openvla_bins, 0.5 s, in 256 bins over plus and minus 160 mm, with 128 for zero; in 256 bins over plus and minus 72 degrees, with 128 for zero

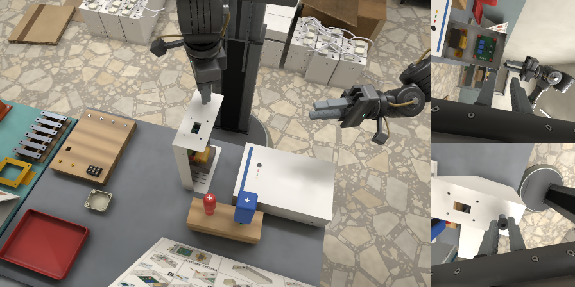R -25 -117 650, 0 51 86, -24 -83 50, 17. L 241 -78 668, -99 10 -6, 0 -50 -87, 26. Base. Camera 794, 0 -51 -86

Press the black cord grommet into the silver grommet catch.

129 137 140 128 127 128 0 128 128 128 128 128 128 60 128 128 128
